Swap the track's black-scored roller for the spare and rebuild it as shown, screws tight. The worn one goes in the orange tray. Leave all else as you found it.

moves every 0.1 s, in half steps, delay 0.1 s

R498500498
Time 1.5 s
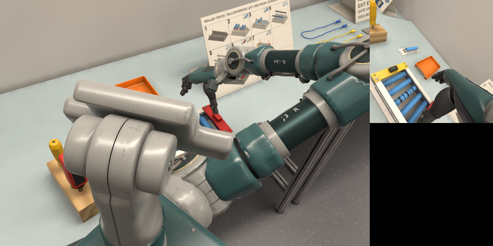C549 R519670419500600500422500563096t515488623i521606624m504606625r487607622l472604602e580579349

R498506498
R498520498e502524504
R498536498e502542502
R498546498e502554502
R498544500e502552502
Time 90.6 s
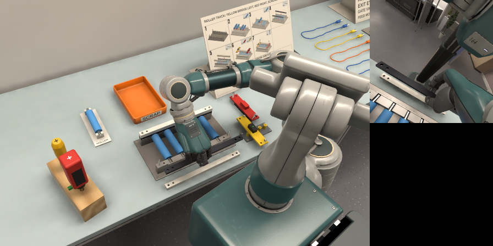C549 R522698387508599507551502414011t515534624i523560625m506560624r490542556l478542551e578647428

R500540494
R498522498
hold
hold
hold
R498516498
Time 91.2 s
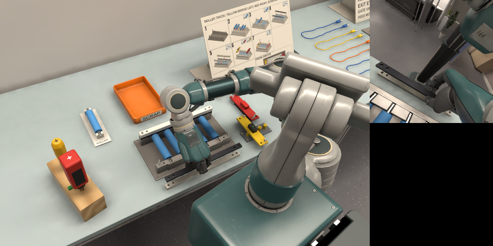C549 R522702387508599507551502414011t515534624i523560625m506560624r490542556l478542551e578650428

R498532498
R498538498
R498530498t501516495i499491497m500494497r500501500
R498518496t500505498i500497499m500498499
R500506496t500499500i500501500m500501500r500499500
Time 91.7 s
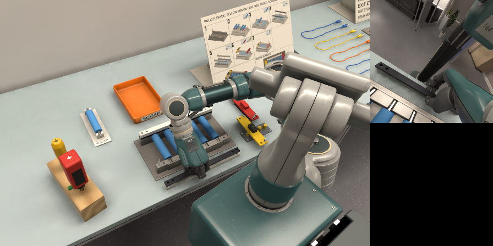C549 R521710387508599506551501414012t515533624i524560626m506560624r490543556l478542551e577653427

Rt500499500i500502500m500501500r500499500
Rt500499500i499502500m500502500
Rt500498500i500502500m500502500
Rt500495500i500506500m500505500r500500501l500499501
Rr500500504l501497503
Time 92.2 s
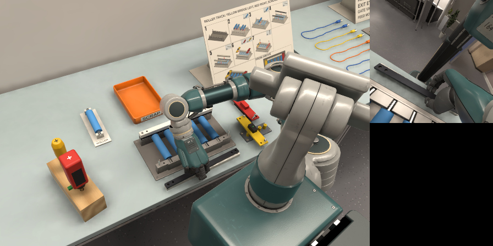C549 R521710387508599507551502414019t514530624i523564626m506564625r490542556l478542551e577653427

Rr500499504l500499504
Rm500501501r500499507l500499503
Rl501499505
Rr499499504l501499504
Rr499500502l501500504
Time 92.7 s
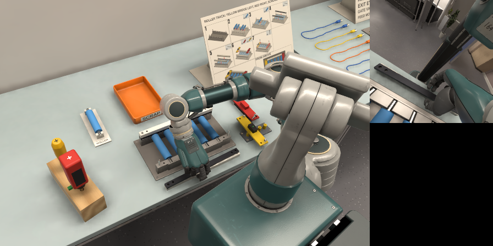C549 R521710387508599507551502414026t514527624i523568626m506567626r490540564l479539558e577653427

Rr500500502
Rl500500501
hold
R500486498t501497500i500502500m500502500
R500464498
R498440498500502502500e502468504
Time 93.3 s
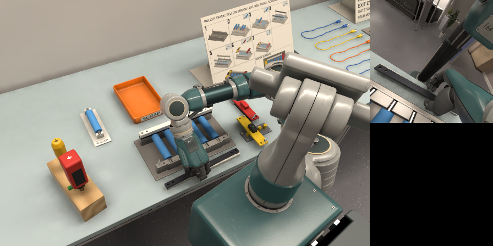C549 R521707387508599507551502414029t515525624i523569626m506569626r490540566l479539559e577652427

R498424498500506502500e510460506
R496428510500526500500e526460504
R490448524500556500500
R484472538500580502500
R484490542500592504500
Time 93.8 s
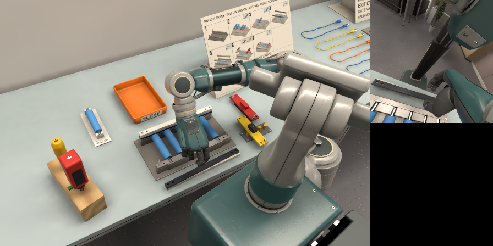C549 R519692391508600504520503402031t515524624i523569626m506569626r490540566l479539559e586645427

R484498542500594504500
R482500542502594504500
R482500542502594502500e576490476
R482500542502596502500e574486474
R482500542502596504500e570484472
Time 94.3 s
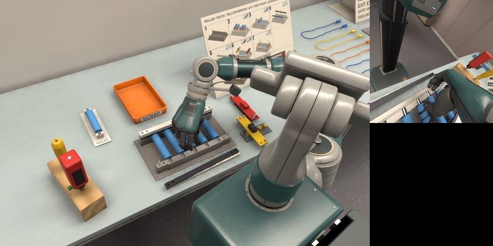C549 R515692402506600498441502419031t515524624i523569626m506569626r490540566l479539559e604643422

R482500540504594504500
R482500540504594502500
R482500540504596502500
R482500540504596502500
R482500540504594502500
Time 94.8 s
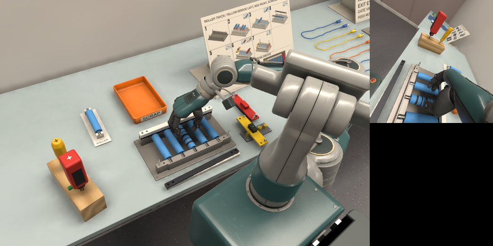C549 R510692413502600497401501489031t515524624i523569626m506569626r490540566l479539559e615641417

R482500540504594500500
R482500540506596498500
R480498538506596498500e456502524
R480498538506594500500
R482506536506584500500
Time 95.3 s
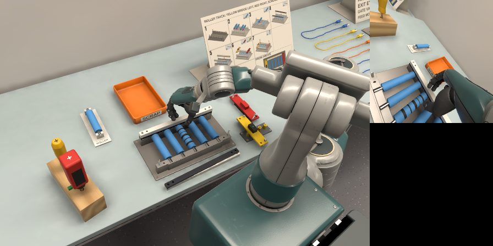C549 R506692424499600499424500565031t515524624i523569626m506569626r490540566l479539559e607641421

R486522528504568498500
R490536516504544498500
R496542506502520498500
R500532500
R500516496
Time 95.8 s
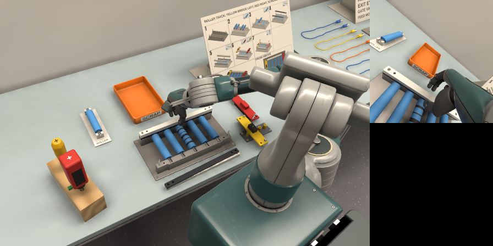C549 R504699429499600501450499587031t515524624i523569626m506569626r490540566l479539559e598646424

hold
R498500496
hold
Rt500503500i500497500m500497500
Rt500505500i500494500m500494500
hold
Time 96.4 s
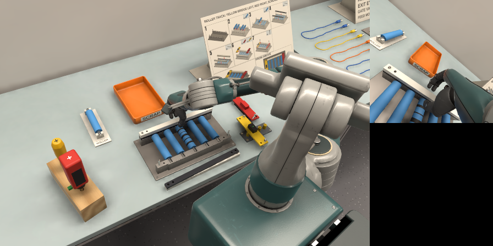C549 R504700429499600501450499587028t515525624i523568626m506567626r490540566l479539559e598647424

Rt500504500i500494500m500494500
Rt500504500i500494500m500494500
Ri500494500m500494500
Rt500504500i500494499m500494499
Rt500501500i500498499m500498499
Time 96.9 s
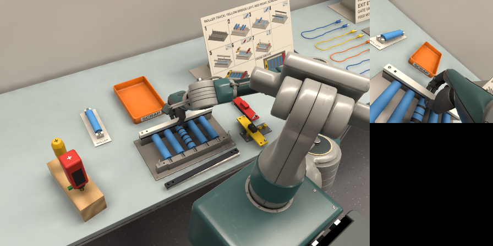C549 R504700429499600501450499587014t515530624i523559626m506559626r490540566l479539559e598647424

Rt500508498i500497499m500497498r500500499l500500499
Rt501515496i499494498m500494497r500500497l501500497
Rt501518494i499492497m499492496
R500498498r500500497l501501497
R500496498t501517494i498490497m499490496r500500497
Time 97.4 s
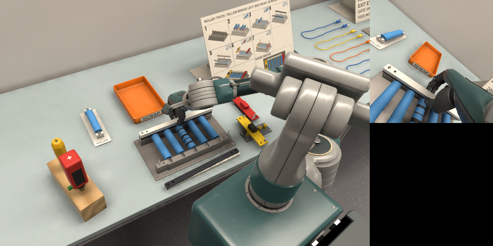C549 R504700429499600501450499587011t515532624i524558625m506558625r490540563l479539557e598647424

R500492498r500500497l500500498
R500488496r500500497l500500498
R500486496
R500486496m500491496r500501497l500501498
hold
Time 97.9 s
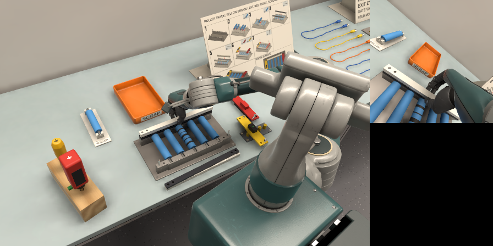C549 R504698429499600501450499587011t515532624i524557626m506558626r491540559l479540554e598646424

hold
R500498498r499501498l500501499
hold
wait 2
R500496498
R500492498
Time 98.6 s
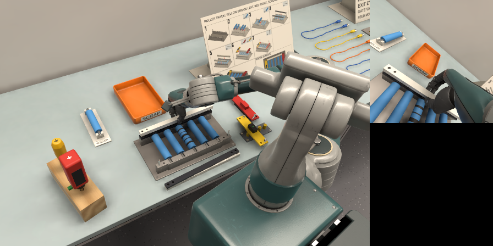C549 R504697429499600501450499587011t515532624i524557626m507558626r490542556l478541551e598646424

R500488498
R500486496
R500486496
R500486498t502518494r500501499l500500499
R500490498
